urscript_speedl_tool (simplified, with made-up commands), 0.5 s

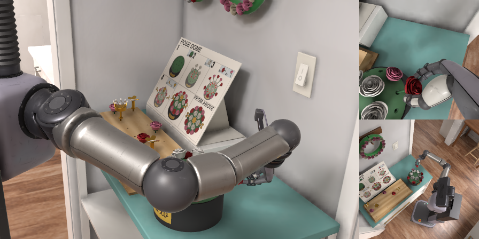R 163 516 886, -73 58 36, 68 64 35, 35, tips 13 14 104, 20 61 105, 5 62 105, -8 36 47. Base. Camera 1503, 1 39 92, 100 -3 0

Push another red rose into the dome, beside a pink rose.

speedl(in_tool([-0.002, 0.000, 0.025, 0.00, 0.00, 0.00]), a=5)
rq_move(191)
set_thumb([-0.003, 0.001, -0.001])
set_index([0.000, 0.000, 0.000])
set_middle([0.000, 0.000, 0.000])
set_ring([0.000, 0.002, 0.000])
set_base([0.000, 0.000, 0.000])
